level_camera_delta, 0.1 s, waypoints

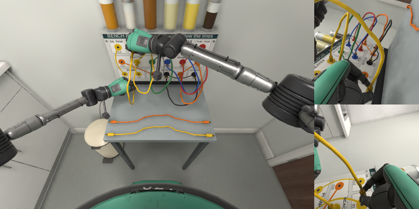R -101 313 517, -29 65 70, -91 -42 1, 1, tips 14 35 125, 16 58 126, 7 45 63, -10 43 56, -22 42 51. L -125 516 490, 41 63 66, -82 57 -4, 2, tips 13 -34 125, 16 -58 126, 7 -45 63, -10 -43 57, -22 -42 51. Base. Head 0 50. Camera 578, 0 80 60, 100 0 0

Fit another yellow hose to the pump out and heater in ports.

R500506508500500500499t503512497i501488496m500500500r500500500l501499500 L509486517500500500498t501489497i501509497m500500500r500500500l501500501 B501500501
